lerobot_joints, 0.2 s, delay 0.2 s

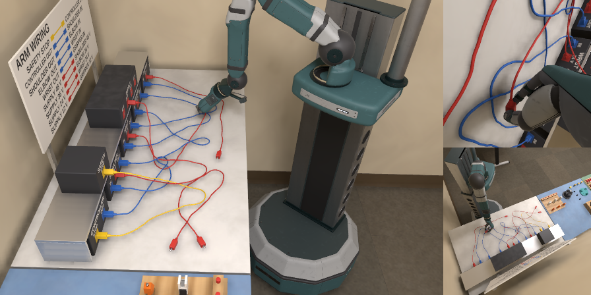R joints 68 53 128 -47 -83, 213 -455 838, -36 -70 -61, 92 -16 -35, 3, tips 16 34 124, 17 59 125, 7 45 63. Torso joints 717. Base. Camera 1208 478 1814, -58 -48 -66, -65 76 1
{"j1.pos": 67.6, "j2.pos": 53.5, "j3.pos": 127.6, "j4.pos": -46.6, "j5.pos": -82.7, "grip.pos": 4, "thumb_x.pos": 16.2, "thumb_y.pos": 33.6, "thumb_z.pos": 123.7, "index_x.pos": 17.0, "index_y.pos": 59.1, "index_z.pos": 125.1, "middle_x.pos": 6.9, "middle_y.pos": 45.0, "middle_z.pos": 62.9, "t1.pos": 717.2, "forward.pos": 0.0, "left.pos": 0.0, "turn_left.pos": 0.0}

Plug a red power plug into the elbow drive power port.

{"j1.pos": 71.6, "j2.pos": 52.5, "j3.pos": 122.7, "j4.pos": -35.2, "j5.pos": -93.6, "grip.pos": 0, "thumb_x.pos": 18.2, "thumb_y.pos": 52.4, "thumb_z.pos": 116.8, "index_x.pos": 19.8, "index_y.pos": 40.2, "index_z.pos": 117.1, "middle_x.pos": 6.8, "middle_y.pos": 45.1, "middle_z.pos": 63.0, "t1.pos": 717.2, "forward.pos": 0.0, "left.pos": 0.0, "turn_left.pos": 0.0}
